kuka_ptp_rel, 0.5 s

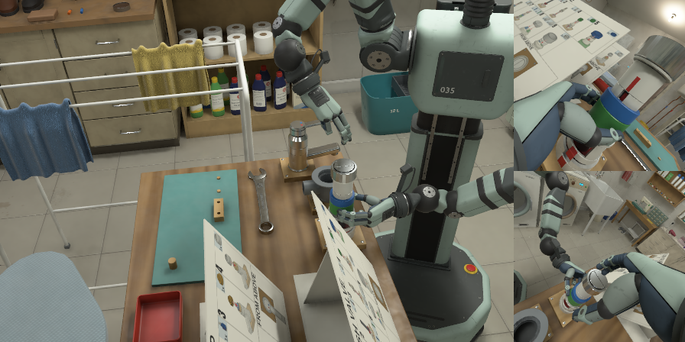R joints 167 12 -44 122 -53 -42 -50, 357 -283 292, -19 18 -96, 69 73 0, 72, tips 12 -3 104, 20 82 105, 5 82 105, -8 34 56. L joints 68 -1 49 85 -50 28 -21, 407 -240 111, -11 -99 -2, -99 11 2, 51, tips 14 -7 105, 20 -70 105, 6 -70 105, -8 -36 46. Torso joints 741. Base. Camera 1326 -134 950, -74 -26 -62, -29 95 -6

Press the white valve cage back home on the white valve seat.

R: GRIP(72.7)
L: PTP_REL {A1 -0.84, A2 -0.25, A3 -0.40, A4 -1.20, A5 -0.37, A6 -0.63, A7 0.10}
L: GRIP(35.9)
